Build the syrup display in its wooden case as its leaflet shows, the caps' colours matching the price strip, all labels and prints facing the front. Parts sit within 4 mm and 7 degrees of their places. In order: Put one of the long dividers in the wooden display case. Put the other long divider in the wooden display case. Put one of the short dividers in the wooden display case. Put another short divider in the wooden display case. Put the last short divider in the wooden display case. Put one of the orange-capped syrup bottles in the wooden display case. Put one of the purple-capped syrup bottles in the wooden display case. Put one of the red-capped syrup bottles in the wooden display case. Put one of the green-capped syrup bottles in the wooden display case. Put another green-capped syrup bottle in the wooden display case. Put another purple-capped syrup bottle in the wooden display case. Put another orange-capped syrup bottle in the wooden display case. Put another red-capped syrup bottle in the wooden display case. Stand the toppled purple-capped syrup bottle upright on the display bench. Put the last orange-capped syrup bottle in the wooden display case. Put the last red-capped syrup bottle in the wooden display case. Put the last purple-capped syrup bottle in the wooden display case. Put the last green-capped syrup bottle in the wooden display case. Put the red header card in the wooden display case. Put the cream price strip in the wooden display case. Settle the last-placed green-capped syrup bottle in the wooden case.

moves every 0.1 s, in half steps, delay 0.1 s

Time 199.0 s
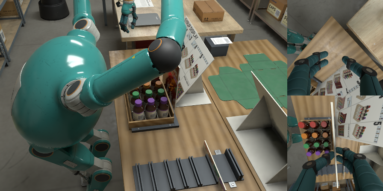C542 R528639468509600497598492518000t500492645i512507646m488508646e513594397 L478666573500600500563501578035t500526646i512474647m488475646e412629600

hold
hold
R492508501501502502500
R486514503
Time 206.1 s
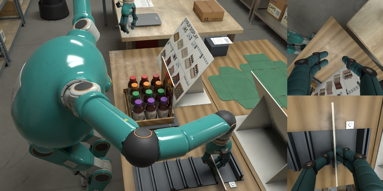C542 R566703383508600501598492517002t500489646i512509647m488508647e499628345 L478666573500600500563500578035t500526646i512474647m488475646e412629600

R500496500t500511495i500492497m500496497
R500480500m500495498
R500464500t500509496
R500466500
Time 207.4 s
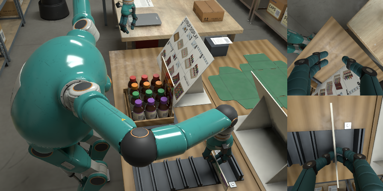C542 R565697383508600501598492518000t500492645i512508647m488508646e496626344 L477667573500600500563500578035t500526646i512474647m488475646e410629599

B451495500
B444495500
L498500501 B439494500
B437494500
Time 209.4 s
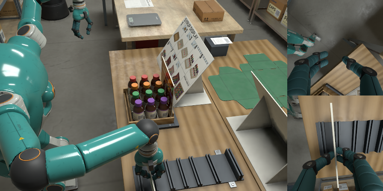C542 R506694367508600501598492517000t500492645i512508647m488508646e438626328 L419666557500600500563500578035t500526646i512474647m488475646e353629583

R457478558500500489500
R446486574502500487500
R441492585503500484500
R442494588505500483500
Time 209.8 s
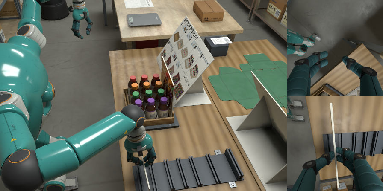C542 R498690378516599502597484517000t500492645i512508647m488508646e435625326 L419666557500600500563500578035t500526646i512474647m488475646e353629583

R443494590503500484500
R448496593503500484500e528486524
R451498596505500483500e538482535
R456500598505500483500
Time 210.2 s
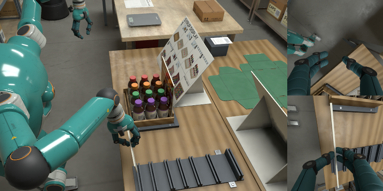C542 R485689400530595504594470517000t500492645i512508647m488508646e440622331 L419666556500600500563500578035t500526646i512474647m488475646e353629583

R458502598504500486500
R463502598504500486500
R468502601505500483500
R470504602505500483500e568490607
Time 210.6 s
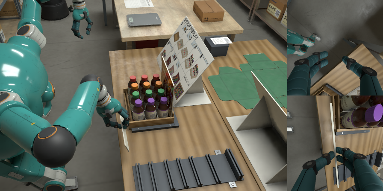C542 R477689422541591507589458516000t500492645i512508647m488508646e455620348 L419666556500600500563500578035t500526646i512474647m488475646e353629583

R475504602505500483500e560488621
R479502603503500484500e551492631
R482502604503500484500e539496635
R487502600505500483500
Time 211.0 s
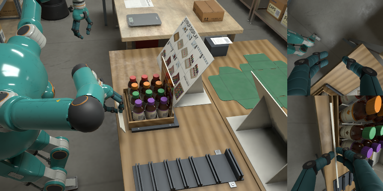C542 R472689441551586509584448515000t500492645i512508647m488508646e464618368 L419666556500600500563500578035t500526646i512474647m488475646e353629583

R490506591504500486500
R493510564503500490500
R497516533
R500512511501498497500
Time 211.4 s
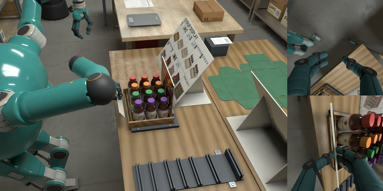C542 R470691460559580510579440514000t500492645i512508647m488508646e468620391 L419666557500600500563500578035t500526646i512474647m488475646e353629583

hold
hold
hold
R506510492502504499500
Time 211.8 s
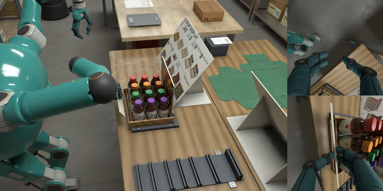C542 R470692462560579511578439514000t500492645i512508647m488508646e469621393 L419666557500600500563500578035t500526646i512474647m488475646e353629583

R511518483503506501500
R514518485503504501500
R513514489
R513516495e501506496
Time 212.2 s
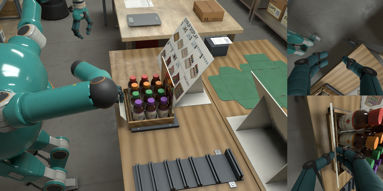C542 R472695459560579511578439511000t500492645i512508647m488508646e469623391 L419666556500600500563500578035t500526646i512474647m488475646e353629583

R515520499
R516518503
R516518503
R510518503
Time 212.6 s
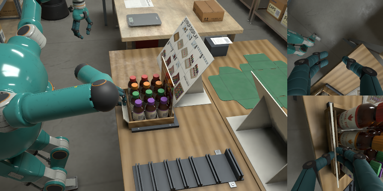C542 R476700459560579511578439511000t500492645i512508647m488508646e470626390 L419666557500600500563500578035t500526646i512474647m488475646e353629583

R505516502
R504508501
R507500502
R509498501
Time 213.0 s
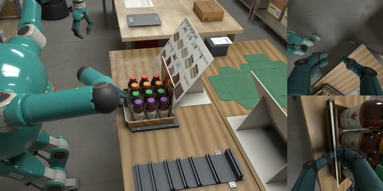C542 R477702459560579511579439511000t500492645i512508647m488508646e471628390 L419666556500600500563500578035t500526646i512474647m488475646e353629583

R509500501
R507502502
hold
hold
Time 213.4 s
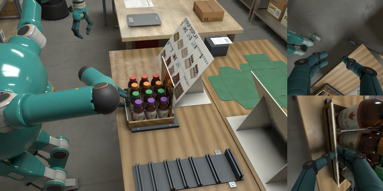C542 R478702459560579511579439511000t500492645i512508647m488509646e471628389 L419666556500600500563500578035t500526646i512474647m488475646e353629583

hold
R500500500t500504499i500496498m500497499
R500498500t500499500i500499500m500499500
R500498500t500498500i500501500m500501500
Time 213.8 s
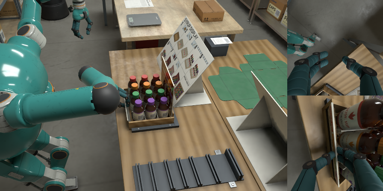C542 R478702459560579511579439511001t500491645i512509647m488510647e471628389 L419666556500600500563500578035t500526646i512474647m488475646e353629583

R498498501t500497500i500503500m500503500
R494492500t500497500i500504500m500504500
R487486498
R477488495t500498500i500503500m500501500
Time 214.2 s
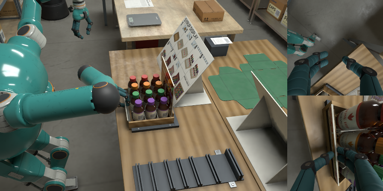C542 R477700459560579511578439511007t500488645i512512647m488513647e470627389 L419666557500600500563500578035t500526646i512474647m488475646e353629583

R473498495e496492514
R475512496
R484524497
R495526498i500499499
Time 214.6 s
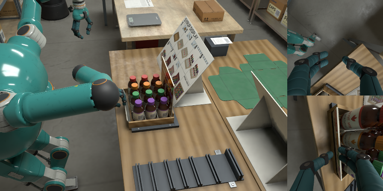C542 R473700459561578511578438511013t500486645i512516648m488518648e470626391 L419666557500600500563500578035t500526646i512474647m488475646e353629583

R506526500i500496499m500492498
R515524501i500494498m500489497
R515524501i500493500m500489497
R513522500i500493500m500488496
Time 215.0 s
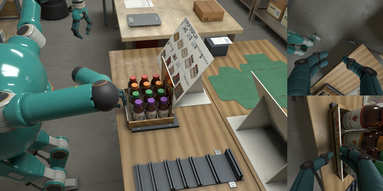C542 R474701459562578512577437510015t500486645i512518646m488519648e470627392 L419666556500600500563500578035t500526646i512474647m488475646e353629583

R504516499i500492500m500487496
R490508497i500491499m500486495
R481502494i500491499m500486495
R475490494i500490498m500484493
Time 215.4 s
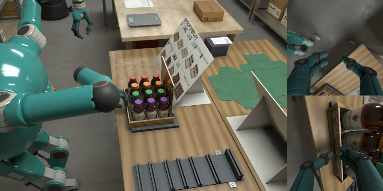C542 R474701459562578511577437511015t500486645i512518648m488520649e471628391 L419666557500600500563500578035t500526646i512474647m488475646e353629583

R471476491498502505500t500496500i500493498m500487493
R478450487498502511500t500487500i500513500m500513501e487458481
R481432477495500521500t500483500i500520501m500524504
R486420471494500530500i500518500
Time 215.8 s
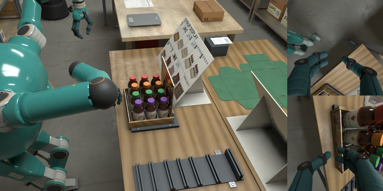C542 R468692456554583509583445512027t500475646i512521647m488518645e468620387 L419666557500600500563500578035t500526646i512474647m488475646e353629583

R486416467495500534500i500510500m500512501
R487416469495500534500
R489422470494500532500m500503500
R492440477496500525500
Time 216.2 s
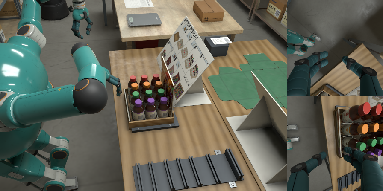C542 R465676449535593506592464513044t500469645i512530647m488529646e464613376 L419666556500600500563500578035t500526646i512474647m488475646e353629583

R495462485497500516500e487484481
R498484494
R499496498499500503500
hold
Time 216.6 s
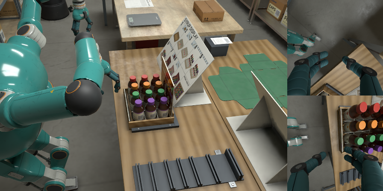C542 R464669447526596505595474514045t500469645i512530647m488531646e461610370 L419666557500600500563500578035t500526646i512474647m488475646e353629583

hold
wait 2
R502516506499500498500
R504534511501500496500
R505562520501500491500
